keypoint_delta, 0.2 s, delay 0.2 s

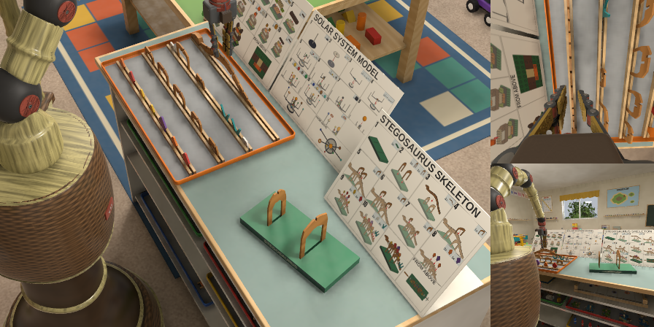R -85 1356 1721, 0 100 0, -88 0 -48, 25. Camera 1466, -1 74 67, 100 1 0

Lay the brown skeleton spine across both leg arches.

R500526500
